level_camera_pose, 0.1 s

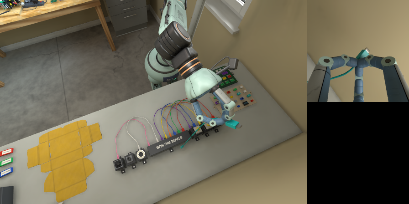R 171 373 124, 53 35 -77, -62 -46 -64, 0, tips 0 -9 133, 6 3 131, -6 7 134. Base. Camera 1019, -4 90 44, 100 4 0
R543593281553535423438454436000t500500500i500500500m500500500 B500500500

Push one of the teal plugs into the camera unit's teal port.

R540593284548535420434454440001t500513490i487493489m517487484
